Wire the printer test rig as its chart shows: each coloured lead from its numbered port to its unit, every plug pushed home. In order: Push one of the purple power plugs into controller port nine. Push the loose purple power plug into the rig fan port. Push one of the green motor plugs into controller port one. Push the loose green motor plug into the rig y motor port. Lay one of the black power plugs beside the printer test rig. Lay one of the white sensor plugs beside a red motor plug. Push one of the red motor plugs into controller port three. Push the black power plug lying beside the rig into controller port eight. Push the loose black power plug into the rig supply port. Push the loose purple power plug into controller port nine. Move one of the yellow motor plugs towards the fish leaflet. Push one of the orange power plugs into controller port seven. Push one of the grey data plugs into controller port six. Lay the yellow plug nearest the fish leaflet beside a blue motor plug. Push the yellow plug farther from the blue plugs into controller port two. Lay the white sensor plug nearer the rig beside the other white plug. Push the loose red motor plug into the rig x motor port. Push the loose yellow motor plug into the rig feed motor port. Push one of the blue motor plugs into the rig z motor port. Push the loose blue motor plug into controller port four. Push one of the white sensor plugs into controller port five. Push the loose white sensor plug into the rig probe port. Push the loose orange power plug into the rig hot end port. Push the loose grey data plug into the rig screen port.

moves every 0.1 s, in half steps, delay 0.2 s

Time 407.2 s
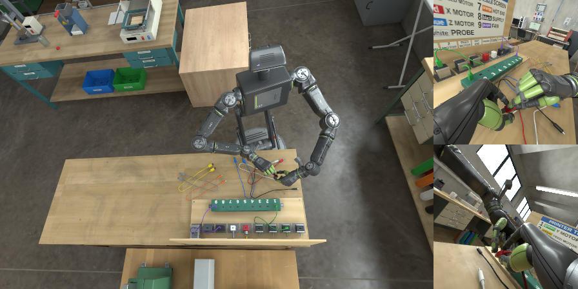C563 R535847367556567451547426452001t513534624i517555626m506545563r490543556l478542551e424813412 L538850365443568546560496580013t515473625i515436625m507455564r490458557l478458552e616806428

Lr500502504l501501504
Lt500499500m500500505r500501505
L504494501
L507490497m500500502l500500501
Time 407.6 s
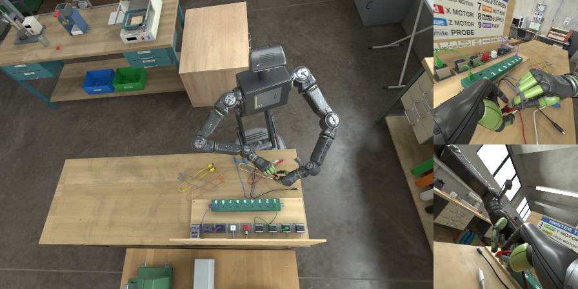C563 R535847367556567451547426452001t513534624i517555626m506545563r490543556l478542551e424813412 L538850365443568546560496580014t515473624i515433625m506457572r490460564l479461558e616806428

L516480491r500500501
L528468485
R491492502502504502500 L548458487496494501500m500500501
R474482505505508507500 L570454496490486500500
